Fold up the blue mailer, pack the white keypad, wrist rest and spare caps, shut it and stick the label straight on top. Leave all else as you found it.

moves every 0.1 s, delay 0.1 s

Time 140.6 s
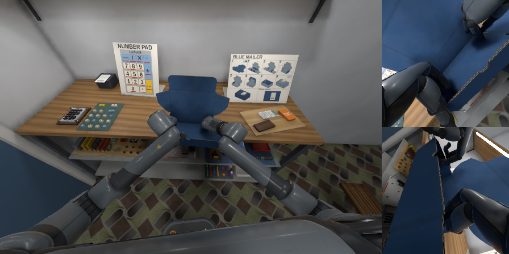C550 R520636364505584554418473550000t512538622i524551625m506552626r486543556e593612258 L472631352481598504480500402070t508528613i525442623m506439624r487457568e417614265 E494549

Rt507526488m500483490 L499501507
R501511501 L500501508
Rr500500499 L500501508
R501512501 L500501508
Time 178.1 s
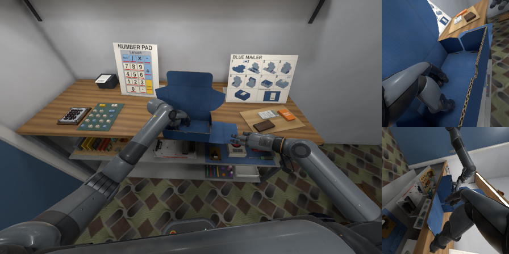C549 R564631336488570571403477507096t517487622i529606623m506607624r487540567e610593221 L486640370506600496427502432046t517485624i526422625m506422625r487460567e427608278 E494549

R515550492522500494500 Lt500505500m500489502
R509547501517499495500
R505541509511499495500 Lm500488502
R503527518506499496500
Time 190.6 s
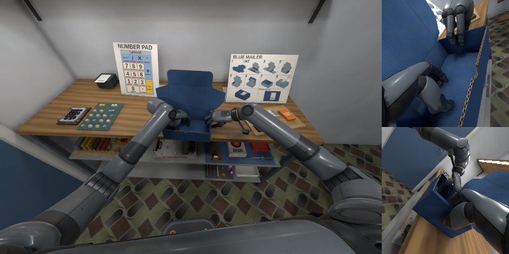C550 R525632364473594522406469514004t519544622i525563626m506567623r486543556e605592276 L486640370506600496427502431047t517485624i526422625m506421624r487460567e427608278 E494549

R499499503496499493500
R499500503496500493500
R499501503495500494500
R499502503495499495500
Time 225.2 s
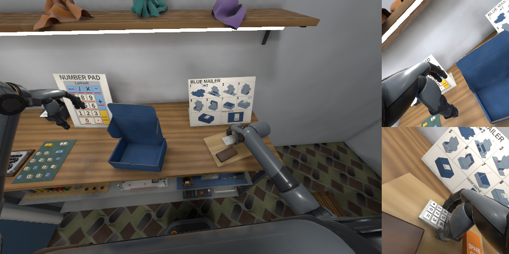C550 R560660364500600500465499594053t517510624i527580625m506581624r487540564e590615255 L392581333499600507504507400078t516500624i528406625m506406625r487460567e382594239 E494549

R499482498r500500497
R497478494500498500500m500491498r500500497
R492482485500497500500r500500497
R486491472500496500500
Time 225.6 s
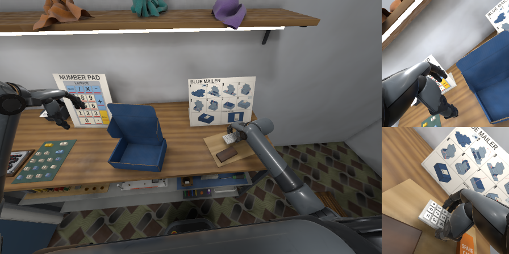C550 R559653362500600501464499593053t516510624i527579625m506580625r487540560e592614254 L392581333499600507504507400078t516500624i528406625m506406625r487460567e382594239 E494549

R482497462500495500500r500501498
R480499459500495500500
R481500461500495500500
R483502466499494500500t502518498r500501499
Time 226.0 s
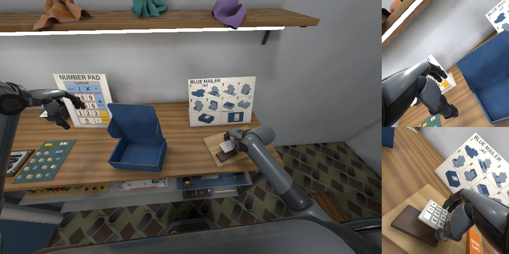C550 R551651346500600501457499590053t516510624i526579625m506580624r487541558e593614242 L392581333499600507504507400078t516500624i528406625m506406625r487460567e382594239 E494549

R488506477499495500500
R495510490
R499512498e495503496
R500511500
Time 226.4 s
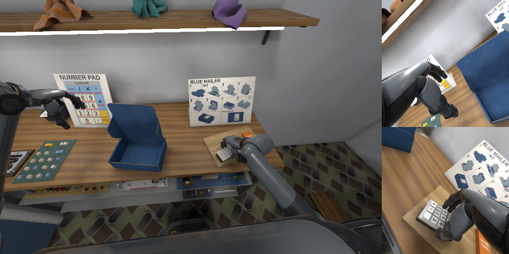C550 R547654337500600501453499588053t517510624i526579625m506580624r487542557e593613234 L392581333499600507504507400078t516500624i528406625m506406625r487460567e382594239 E494549

R500508500
hold
hold
hold
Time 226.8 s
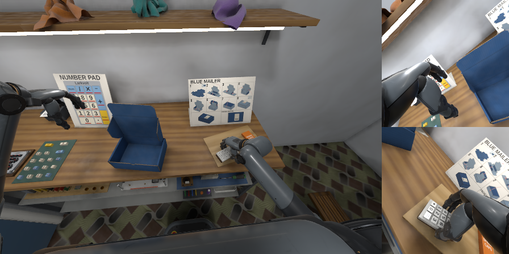C550 R547656338500600501453499588053t517510624i527579625m506580624r487542557e592614234 L392581333499600507504507400078t516500624i528406625m506406625r487460567e382594239 E494549

hold
R500500500
hold
hold
hold
R500500500
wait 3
Rt500512499i500494499m500494499
Rt500504500i500498500m500498500
Rt500499500i500501500m500501500
Rt500499500i500502500m500501500
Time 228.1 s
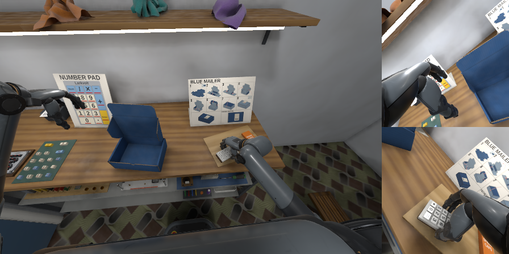C550 R547656338500600501453499588056t517508624i527580625m506581625r487542557e592614234 L392581333499600507504507400078t516500624i528406625m506406625r487460567e382594239 E494549

Rt500499500i500502500m500502500
Rt500498500i500502500m500502500
Rt500494500i501507500m500507500r500499502
Rt500491500i501510500m500510500r500499505
Rt500495500r500498506
Rr500499506
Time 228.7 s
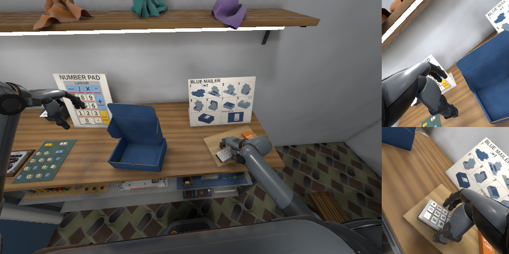C550 R547656338500600501453499588072t517501624i527590625m506590625r487541560e592614234 L392581333499600507504507400078t516500624i528406625m506406625r487460567e382594239 E494549

R500497500r500500505
R500487500r500500503
R501479500500497500500r500500502
R502482501500488500500
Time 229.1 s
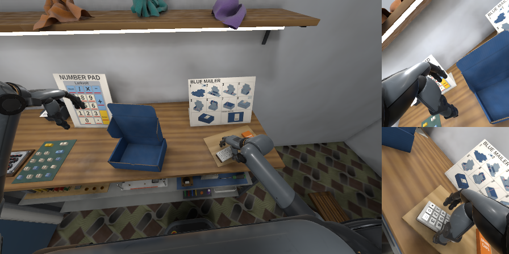C550 R547652338500600501452499588075t517501624i528592625m506592625r487540566e592614234 L392581333499600507504507400078t516500624i528406625m506406625r487460567e382594239 E494549

R505490503500478500500
R510494507500472500500
R514495510499470500500e523479527
R518496513499470500500e517481531
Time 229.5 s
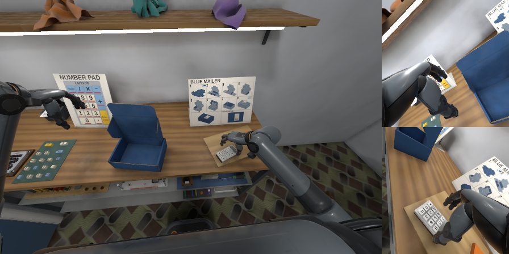C550 R550648339500600501426499567075t517501624i528592625m506592625r487540567e602607241 L392581333499600507504507400078t516500624i528406625m506406625r487460567e382594239 E494549

R523496516500470500500e512483533
R528496519500470500500
R531496522499470500500
R534497524499471500500
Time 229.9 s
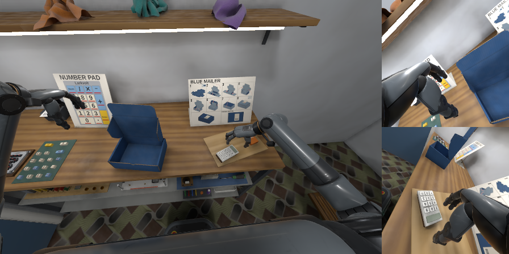C550 R561647347500600500404500527075t517501624i528592625m506592625r487540567e607599255 L392581333499600507504507400078t516500624i528406625m506406625r487460567e382594239 E494549

R537498526500471500500
R541498528500470500500
R542498529500471500500
R539499527500474499500
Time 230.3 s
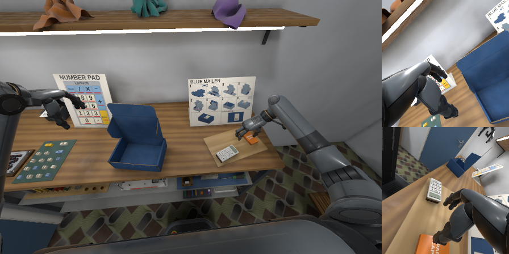C550 R577646358498600500402499482075t517501624i528592625m506592625r487540567e604592276 L392581333499600507504507400078t516500624i528406625m506406625r487460567e382594239 E494549

R532499522500479499500
R518499512500489499500
hold
hold
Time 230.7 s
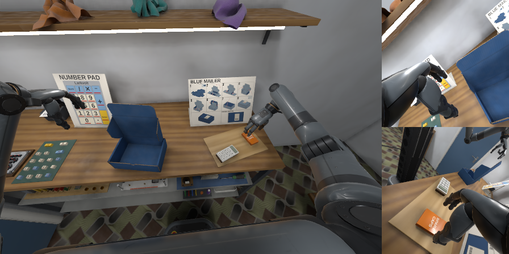C550 R588645366498600499409498459075t517501624i528592625m506592625r487540567e595583295 L392582332499600507505507400078t516500624i528406625m506406625r487460567e382594238 E494549

hold
hold
hold
R500501500
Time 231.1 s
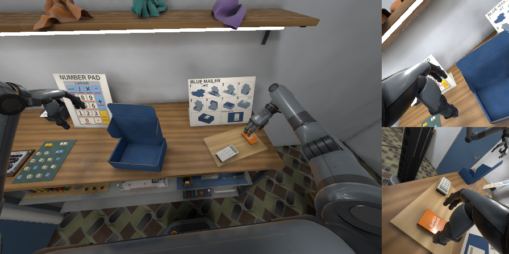C550 R588645366499600500409499459075t517501624i528592625m506592625r487540567e594583295 L392581333499600507504507400078t516500624i528406625m506406625r487460567e382594239 E494549

R500501500
hold
hold
hold
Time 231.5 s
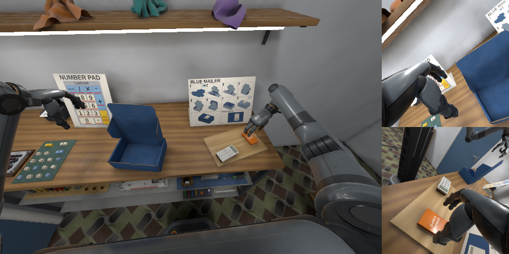C550 R588646366499600500409499459075t517501624i528592625m506592625r487540567e594583295 L392581333499600507504507400078t516500624i528406625m506406625r487460567e382594239 E494549

R499509500
R499518500
R499521501
R500520501
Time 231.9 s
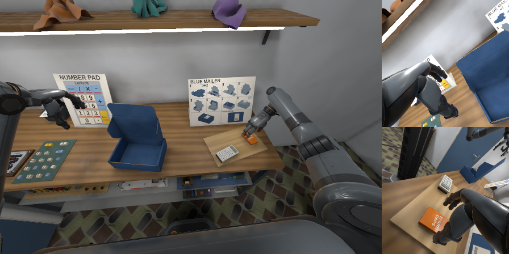C550 R588651366499600500409499459075t517501624i528592625m506592625r487540567e593584296 L392581333499600507504507400078t516500624i528406625m506406625r487460567e382594239 E494549

R500519500
R500517500
R499513500
R500510500
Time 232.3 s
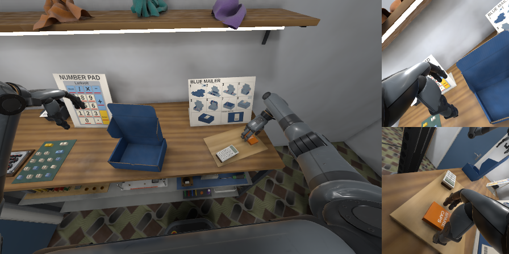C550 R588659366499600500409499459075t517501624i528592625m506592625r487540567e588585299 L392581333499600507504507400078t516500624i528406625m506406625r487460567e382594239 E494549

R500506500
hold
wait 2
Rt500505500i500495500m500495500
hold
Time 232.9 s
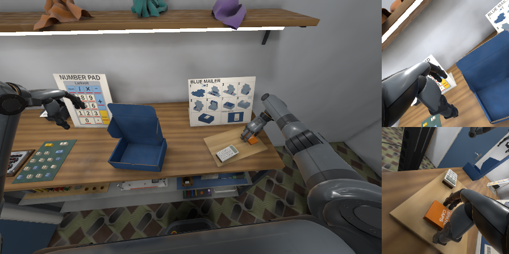C550 R588660366499600500409499459075t517501624i528592625m506592624r487540567e585584301 L392581333499600507504507400078t516500624i528406625m506406625r487460567e382594239 E494549

Ri500495500m500495500
Rt500505500i500495500m500495500
Rt500505500i500495500m500495500
Rt500505500i500495500m500495500
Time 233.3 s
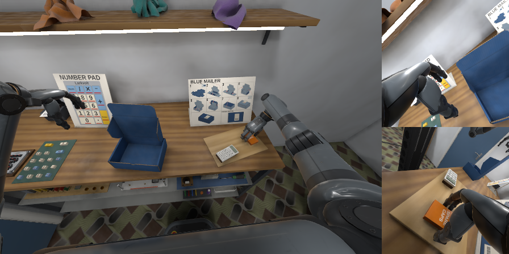C550 R588660366499600500409499459066t517504624i527586625m506588624r487540567e586584301 L392581333499600507504507400078t516500624i528406625m506406625r487460567e382594239 E494549

Rt500505500i500495500m500495500
Rt500505500i500495500m500495500
Rt500506500i500495500m500495500
Rt500506500i500495500m500495500
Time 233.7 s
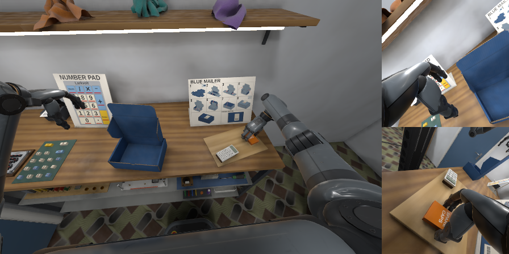C550 R588660366499600500409499459057t517507623i526579625m506582624r487540567e586584301 L392581333499600507504507400078t516500624i528406625m506406625r487460567e382594239 E494549

Rt500506500i500495500m500496500
Rt500501500i500499500m500495500
Rt501506500i500497500m500498500r500500499
Rt501513499i500495499m500496499r500500497
Rt501519499i499492499m500494499
Rt501517499r500500497
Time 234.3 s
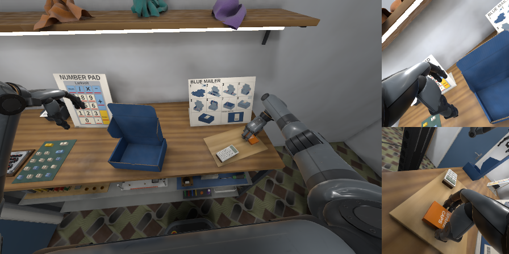C550 R588660366499600500409499459051t516510623i526578625m506578625r487540565e585584301 L392581333499600507504507400078t516500624i528406625m506406625r487460567e382594239 E494549

R501498500t501518498i499490499m500492498r500500497
R501490500m500491498r500500497
R500482499500502500500r500500497
R499478498500505500500
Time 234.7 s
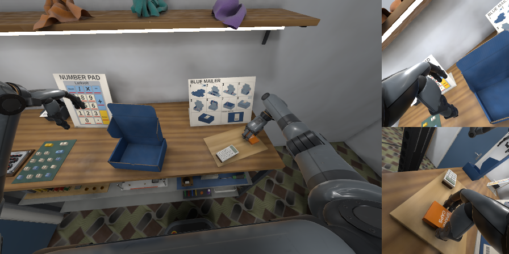C550 R588659366499600500409499459049t516511624i526577625m506577625r487540562e587585300 L392581333499600507504507400078t516500624i528406625m506406625r487460567e382594239 E494549

R494481495500513500500r500501497
R486488491500523500500
R478494484500529501500
R470495479500530501500r500501499e526518446
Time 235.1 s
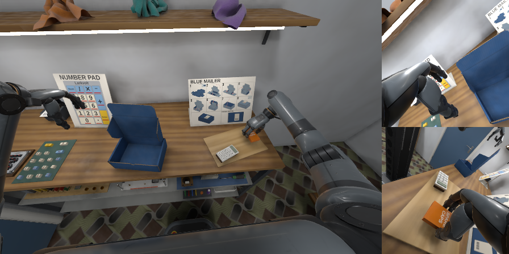C550 R585651364500600500403500478049t516511624i526577625m506577625r487541558e598589288 L392581333499600507504507400078t516500624i528406625m506406625r487460567e382594239 E494549

R464496475500528501500e521514447
R461496474501526501500
R461497474501525501500
R462498474500524501500
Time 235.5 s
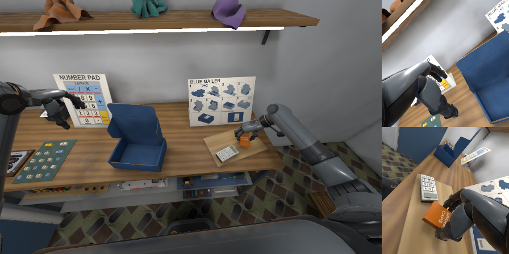C550 R570650354500600500402500520049t516511624i526577625m506577625r487542557e607596266 L392581333499600507504507400078t516500624i528406625m506406625r487460567e382594239 E494549

R462499475500524501500
R461499475500525501500
R462499475500526501500e488519466
R466499476500528501500e480524466
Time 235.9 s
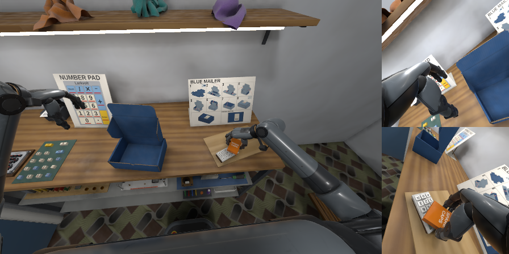C550 R554649343500600500416500555049t516511624i526577625m506577625r487542557e607600249 L392581333499600507504507400078t516500624i528406625m506406625r487460567e382594239 E494549

R473500481501529501500
R482501489501527501500
R491505495500519500500
R497510498500509500500
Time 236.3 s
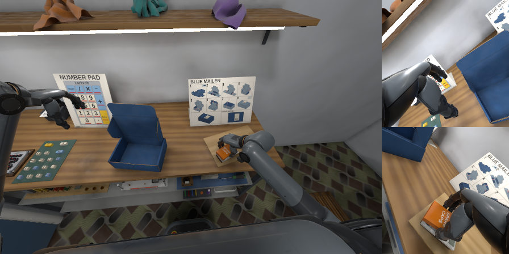C550 R542648335499600501446499584049t516511624i526577625m506577625r487542557e598610237 L392581333499600507504507400078t516500624i528406625m506406625r487460567e382594239 E494549

R500512500
R500512500
R500508500
hold
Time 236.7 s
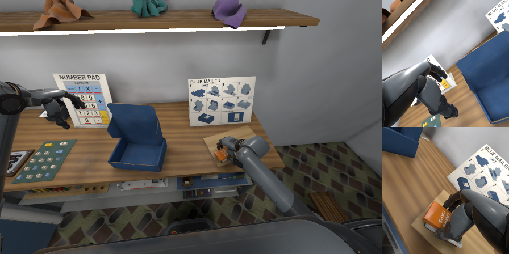C550 R541653334499600501453499588049t516511623i526577625m506577625r487542557e594613234 L392581333499600507504507400078t516500624i528406625m506406625r487460567e382594239 E494549

hold
R501503500
hold
R500500500
hold
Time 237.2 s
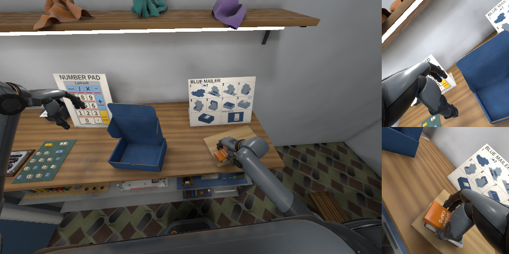C550 R541653335499600501453498588049t516511623i526577625m506577624r487542557e594613234 L392581333499600507504507400078t516500624i528406625m506406625r487460567e382594239 E494549

hold
hold
R500500500
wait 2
Rt503517499r500501499
Rt502512499i499494499m500494499
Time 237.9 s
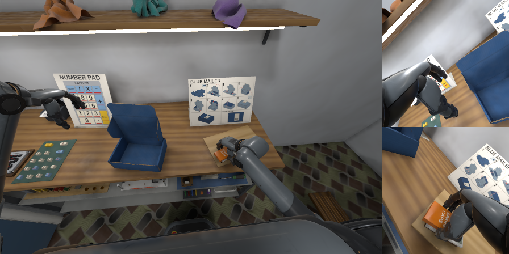C550 R541653335499600501453499588049t516511623i526577625m506577625r487542557e594613234 L392581333499600507504507400078t516500624i528406625m506406625r487460567e382594239 E494549

Rt500504500i500498500m500498500r500499500
Rt499500500i500501500m500501500r500499501
Rt500499500i500501500m500501500
Rt500499500i500502500m500502500
Rt500498500i500502500m500502500
Rt500494500i501508500m500508500r500500502
Rt500490500i501513500m500512500r500499505
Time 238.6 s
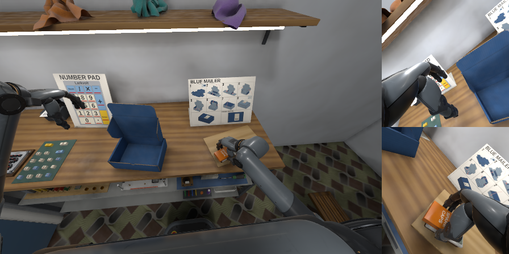C550 R541653335499600501453499588055t516508624i527580625m506580625r487542557e594613234 L392581333499600507504507400078t516500624i528406625m506406625r487460567e382594239 E494549

Rt501493500m500511500r500498506
Rt501497500r500499505
R502501501t501500500r500500504
R508505504t500501500r500500503
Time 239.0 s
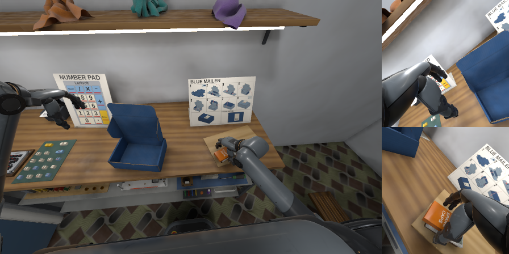C550 R541653335499600501453499588075t517500624i528592625m506592625r487540563e594613234 L392581333499600507504507400078t516500624i528406625m506406625r487460567e382594239 E494549

R514509506
R514512506
R511513505
R506513503
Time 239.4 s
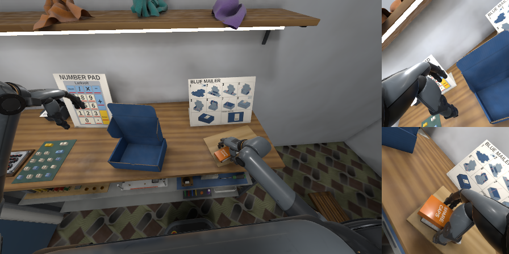C550 R546656337499600501452499588075t517501624i528592625m506593625r487540566e595612234 L392581333499600507504507400078t516500624i528406625m506406625r487460567e382594239 E494549

R502511502
R500506500
hold
hold
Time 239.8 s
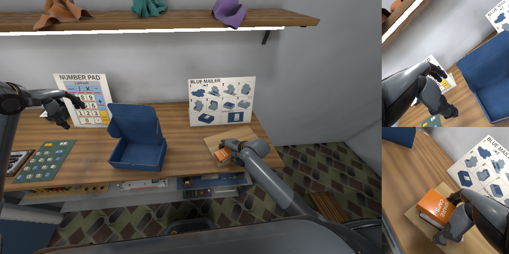C550 R547660338499600501452499588076t517500623i528592625m506593625r487540566e595612235 L392581333499600507504507400078t516500624i528406625m506406625r487460567e382594239 E494549

R501502500i500501500
Rt500506500i500496500m500495500
hold
Rm500495500
Rt500506500i500497500m500495500
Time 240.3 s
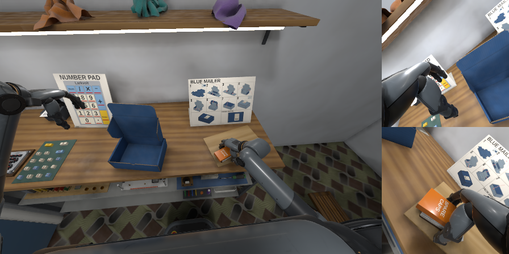C550 R547660338499600501453499588070t516502623i527589625m506589625r487540566e595612235 L392581333499600507504507400078t516500624i528406625m506406625r487460567e382594239 E494549

R500502500500500500500t500506501i500496500m500495500
Rt500507501m500495500
Rt500506500i500496500m500495500
Rt501504500i500496500m500495500
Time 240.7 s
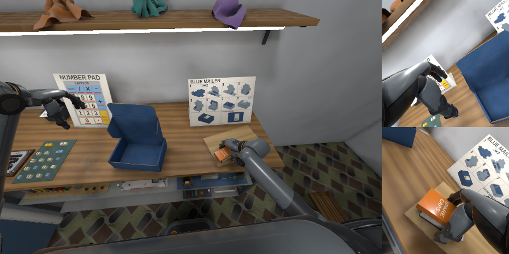C550 R547660338500600501453499588063t516504624i527585625m506583625r487540566e595612235 L392581333499600507504507400078t516500624i528406625m506406625r487460567e382594239 E494549

Rt501504500i500496500m500495500
Rt501505500i500496500m500499500
Ri500495500
Rt500506500i500495500
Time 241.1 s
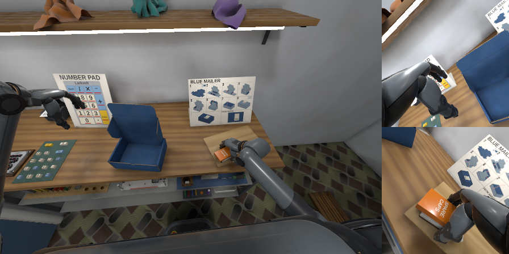C550 R547660338500600501452499588058t517506623i527580625m506580625r487540566e595612235 L392581333499600507504507400078t516500624i528406625m506406625r487460567e382594239 E494549

Rt500506500i500500499
Rt500506500i500501500
Rt500506500
Rt500507500
hold
Rt501507500i500497499m500497499
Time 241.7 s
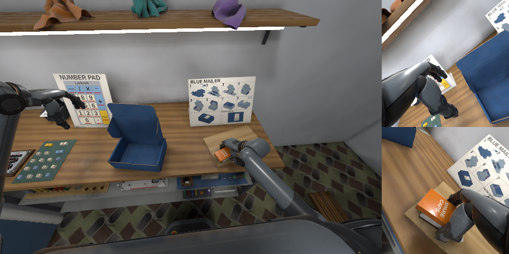C550 R547660338500600501452499588055t516509623i527580625m506580625r487540566e595612235 L392581333499600507504507400078t516500624i528406625m506406625r487460567e382594239 E494549

Rt501513499i500494499m500494498r500500498
Rt502520498i499491499m500491498r500500497
R500499501t502521498
R500493501t502522498i499491499m500492499r500500497
R500485501i499490499m500491499r500500497
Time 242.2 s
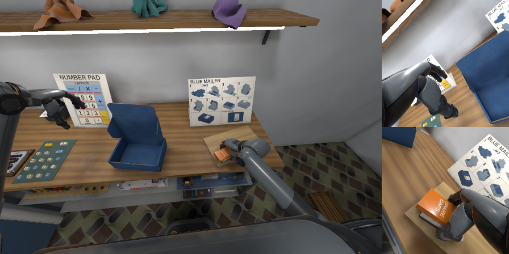C550 R547660338499600500452499588050t516512623i526578625m506578624r487540564e595612235 L392581333499600507504507400078t516500624i528406625m506406625r487460567e382594239 E494549

R500479499t501520497m500490498
R499474499r500500497
R499470499
R500464500
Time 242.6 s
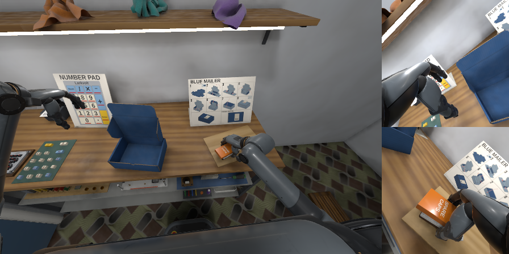C550 R547650338499600501453499588050t516512624i526578625m506578625r487540560e597611236 L392581333499600507504507400078t516500624i528406625m506406625r487460567e382594239 E494549

R500459500r500501498
R492463496500501500500
R479474490500502500500
R467484485500502500500r500501499
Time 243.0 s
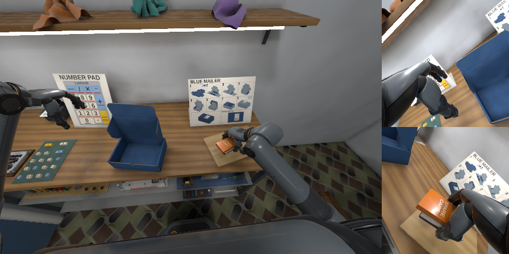C550 R545635336499600501454499589050t516512623i526578625m506578625r487541558e599609239 L392581333499600507504507400078t516500624i528406625m506406625r487460567e382594239 E494549

R459492482500502500500
R455497481499502500500
R454499481
R454499482500501500500
